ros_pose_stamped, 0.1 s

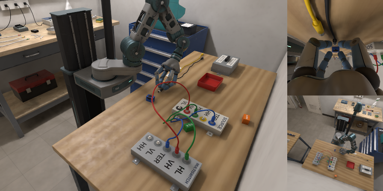R 374 142 39, 1 -71 -70, 71 -49 50, 32, tips 0 -25 158, 26 0 158, 0 26 157, -26 0 158. Base. Camera 817 -604 583, -49 64 -58, 78 62 2
pose: {position: {x: 0.3739, y: 0.1423, z: 0.0392}, orientation: {x: 0.851, y: 0.357, z: -0.144, w: 0.356}}
gripper: {position: 0.0320}
thumb: {thumb_x: 0.0000, thumb_y: -0.0255, thumb_z: 0.1576}
index: {index_x: 0.0256, index_y: 0.0000, index_z: 0.1576}
middle: {middle_x: 0.0000, middle_y: 0.0256, middle_z: 0.1574}
ring: {ring_x: -0.0261, ring_y: 0.0000, ring_z: 0.1577}
base: {forward: 0.0000, left: 0.0000, turn_left: 0.000}

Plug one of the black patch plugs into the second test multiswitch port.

pose: {position: {x: 0.3741, y: 0.1349, z: 0.0291}, orientation: {x: 0.851, y: 0.359, z: -0.143, w: 0.354}}
gripper: {position: 0.0324}
thumb: {thumb_x: 0.0000, thumb_y: -0.0254, thumb_z: 0.1576}
index: {index_x: 0.0262, index_y: 0.0000, index_z: 0.1571}
middle: {middle_x: 0.0000, middle_y: 0.0257, middle_z: 0.1574}
ring: {ring_x: -0.0260, ring_y: 0.0000, ring_z: 0.1578}
